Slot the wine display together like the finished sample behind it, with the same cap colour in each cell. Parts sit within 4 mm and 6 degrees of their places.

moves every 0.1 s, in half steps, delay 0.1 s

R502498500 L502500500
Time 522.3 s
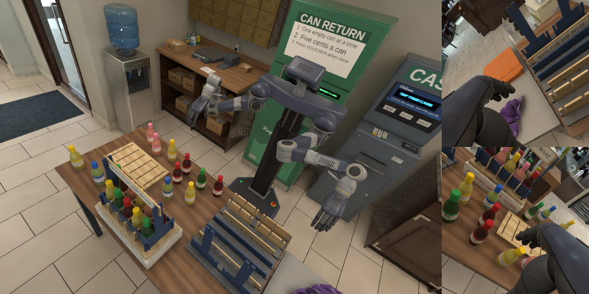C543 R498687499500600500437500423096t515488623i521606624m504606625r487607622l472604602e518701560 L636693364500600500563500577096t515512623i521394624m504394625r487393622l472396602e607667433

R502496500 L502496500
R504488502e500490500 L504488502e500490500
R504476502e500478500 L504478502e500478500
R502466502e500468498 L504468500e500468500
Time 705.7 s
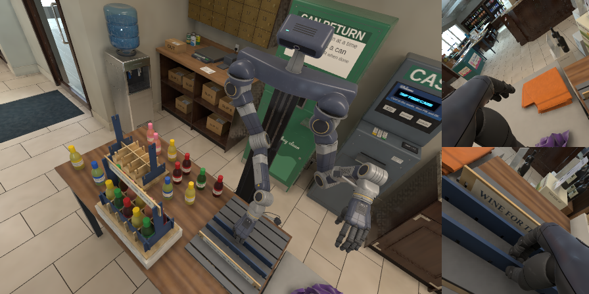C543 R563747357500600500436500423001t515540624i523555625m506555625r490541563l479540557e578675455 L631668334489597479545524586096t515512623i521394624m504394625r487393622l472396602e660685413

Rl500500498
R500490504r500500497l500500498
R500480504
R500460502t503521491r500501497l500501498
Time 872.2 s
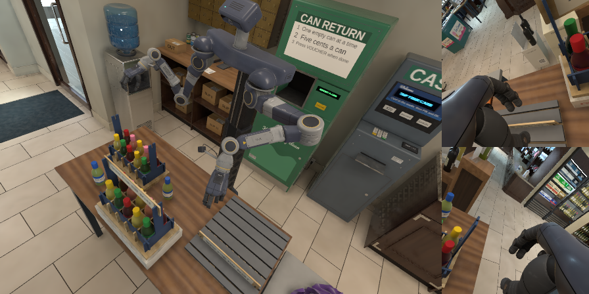C543 R396668531481597485424476440038t515520624i524573625m507574625r490540566l479539560e467688561 L518688371499600499529501596039t515480625i524426626m507426625r490460566l478460559e601612404

hold
hold
Le508532503
Le517568510
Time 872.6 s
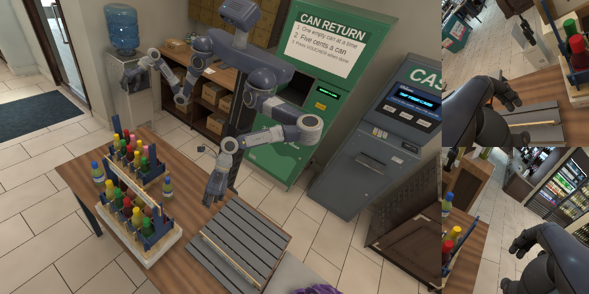C543 R396668531481597485424476440038t515520624i524573625m507574625r490540566l479539560e467688561 L517688372499600499529501596039t515480625i524426626m507426625r490460566l478460559e601612404

Le515580512
Le512582515
Le504586519
Le498584520
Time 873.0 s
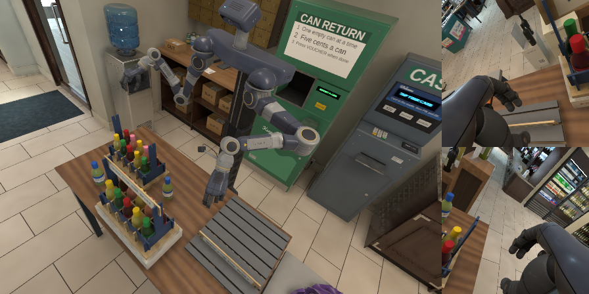C543 R396668531481597485424476440038t515520624i524573625m507574625r490540566l479539560e467688561 L518688371499600499529501596039t515480625i524426626m507426625r490460566l478460559e604628407

Le492580521
Le487580525
Le483578526
Le477574528
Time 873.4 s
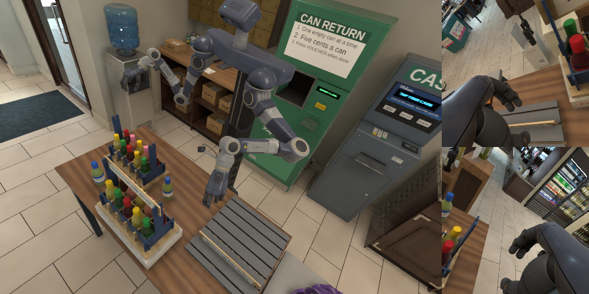C543 R396668531481597485424476440038t515520624i524573625m507574625r490540566l479539560e467688561 L517688371499600499529501596039t515480625i524426626m507426625r490460566l478460559e603647412

Le471572529
Le471560527
hold
hold
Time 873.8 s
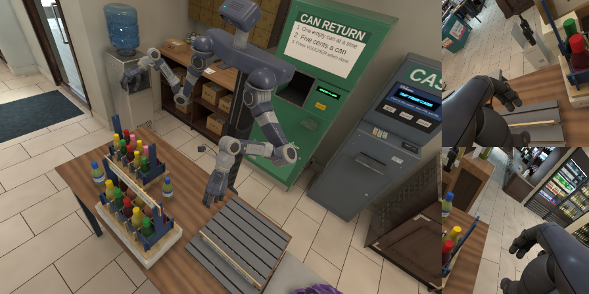C543 R396668531481597485424476440038t515520624i524573625m507574625r490540566l479539560e467688561 L517688372499600499529501596039t515480625i524426626m507426625r490460566l478460559e598662419

hold
L511512489500504500500t500494500i500506500m500505500
L523526476500508500500
L534542461500512500500i500507500m500505500
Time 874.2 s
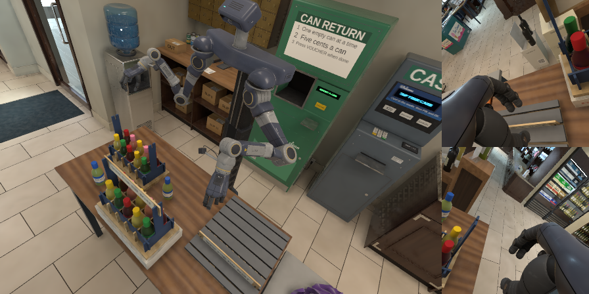C543 R396668531481597485424476440038t515520624i524573625m507574625r490540566l479539560e467688561 L519690370500600499531501595034t515478625i524429626m507429625r490460566l478460559e598663420

L544554448500516500500i500502500m500502500
L548560443500520500500t500494499i499504499m500503499l501500500
L551562439500520500500t500497500i500501500m500503500
L553564439498520500500t500494499i499504499m500503499e515492508
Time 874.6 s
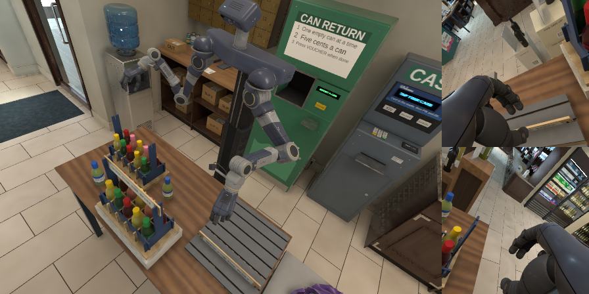C543 R396668531481597485424476440038t515520624i524573625m507574625r490540566l479539560e467688561 L527701360500600500542500591026t515474624i524433626m507432625r490460566l478460559e603664426

L553564439498520502500t500501500i500499500m500501500e510488497
L553564437500520502500
L549564439500520500500
L542566448498516500500
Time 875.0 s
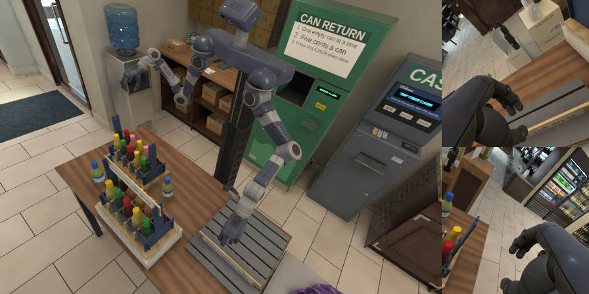C543 R396668531481597485424476440038t515520624i524573625m507574625r490540566l479539560e467688561 L540718344500600501557499582022t515472624i523434625m507435625r490460566l479460559e605662425

L532566461498514500500
L520556480
L509540493i500501500
L502520500
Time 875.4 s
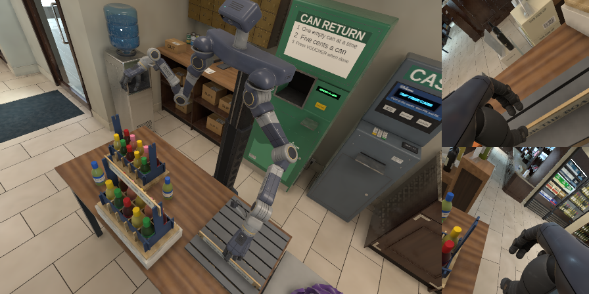C543 R396668531481597485424476440038t515520624i524573625m507574625r490540566l479539560e467688561 L546731336500600501563499577023t515472624i524434625m507435625r490460566l479460559e600663422

L500504502
hold
hold
L500516504
L498534504500502502500
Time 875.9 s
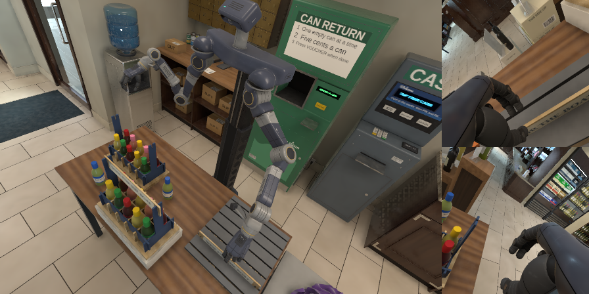C543 R396668531481597485424476440038t515520624i524573625m507574625r490540566l479539560e467688561 L546733336500600500563500577023t515472624i523435625m507435625r490460566l479460559e599665422

L498542504e484510498
L500544502
L500542502
L500532502
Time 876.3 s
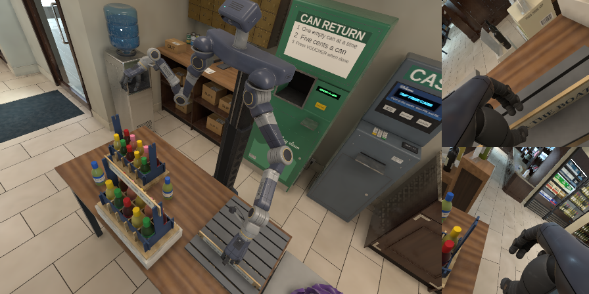C543 R396668531481597485424476440038t515520624i524573625m507574625r490540566l479539560e467688561 L545742336499600500564500577023t515472624i523435625m507435625r490460566l479460559e595667422

L502516502
hold
hold
L500498502
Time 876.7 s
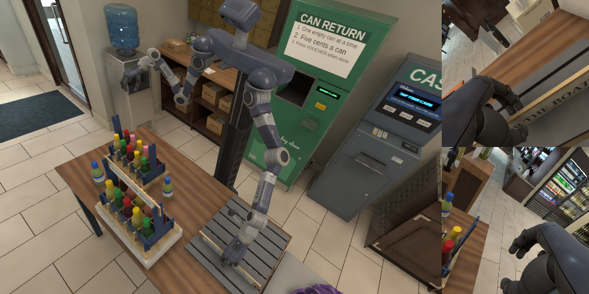C543 R396668531481597485424476440038t515520624i524573625m507574625r490540566l479539560e467688561 L545747336499600500564500577023t515472624i523435625m507435625r490460566l479460559e593669422

Lt500497500i500504500m500503500
Lt500496500m500504500
Li500505500
Lt500496500i500505500m500504500
Lt500497500i500505500m500504500
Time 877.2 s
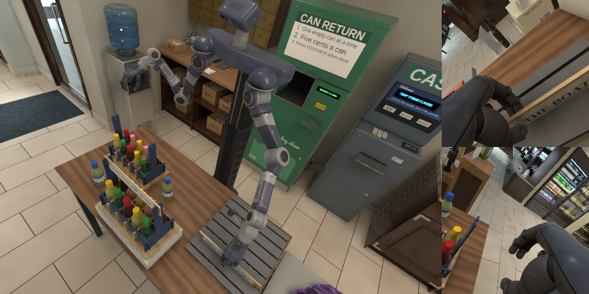C543 R396668531481597485424476440038t515520624i524573625m507574625r490540566l479539560e467688561 L545747336499600500564500577016t515469624i524439625m507438625r490460566l479460559e593669422

Lt500497500i500505500m500504500
Lt500497500i500505500m500504500
Lt500497500i500505500m500504500
Lt500496501i500505500m500504501
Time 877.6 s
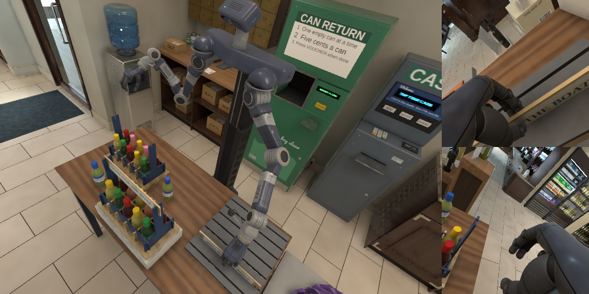C543 R396668531481597485424476440038t515520624i524573625m507574625r490540566l479539560e467688561 L545747336499600500564500577007t515466624i524444626m507442625r490460566l479460559e593669422

Lt500501500i500501499m500504500
Li500500499m500505500
Lt500491497i499506498m499503498
Lt501482494i498509498m499505497r500500497l500500497
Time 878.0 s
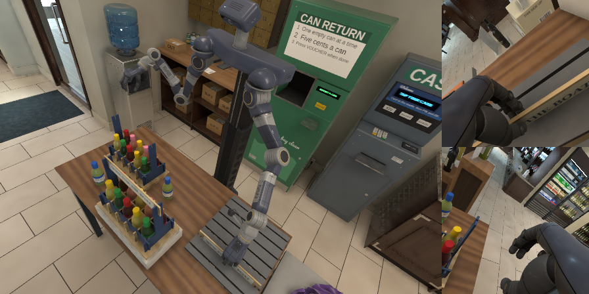C543 R396668531481597485424476440038t515520624i524573625m507574625r490540566l479539560e467688561 L545747336499600500564500577005t515466625i524446625m507447626r490460566l479460559e593669422

L502490504t502476491i497512496m499507495
L502480504r500500497
L502460502i497513495m499509496r500500497l501500498
L502444502m499508496r500500497l501499498
